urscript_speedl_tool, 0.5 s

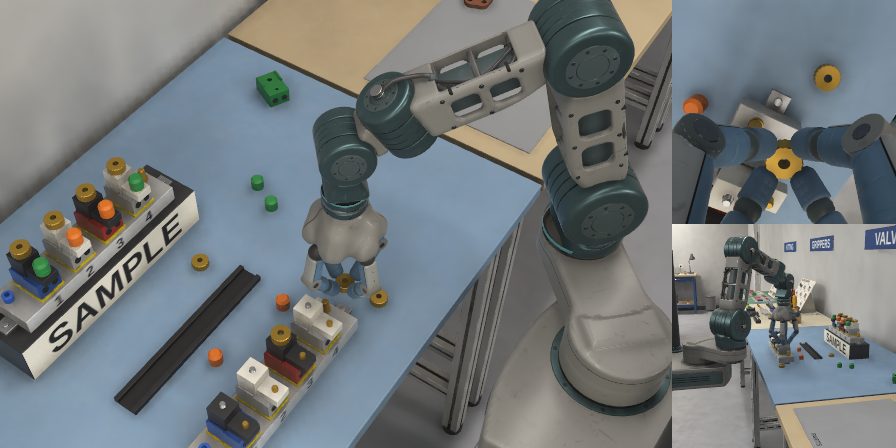R 8 1045 770, 1 100 0, 60 0 -80, 21, tips 0 -20 156, 20 0 157, 0 20 156, -20 0 156. Base. Camera 1149, 0 77 64, 100 0 0

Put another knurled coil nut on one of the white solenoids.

speedl(in_tool([-0.115, -0.012, -0.034, 0.01, -0.01, -1.23]), a=5)
rq_move(245)
set_thumb([0.000, 0.000, 0.000])
set_index([0.000, -0.002, 0.001])
set_middle([0.000, -0.002, -0.001])
set_ring([0.000, -0.002, 0.001])
set_base([0.000, 0.000, 0.000])
